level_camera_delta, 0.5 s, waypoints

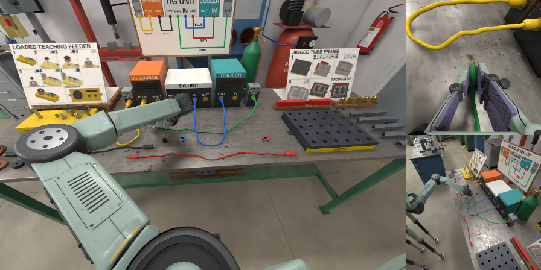R -232 469 547, -65 69 33, 21 -25 94, 14. Base. Camera 500, 0 70 72, 100 0 0

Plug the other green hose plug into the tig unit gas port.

R514426516489566506486 B500500500
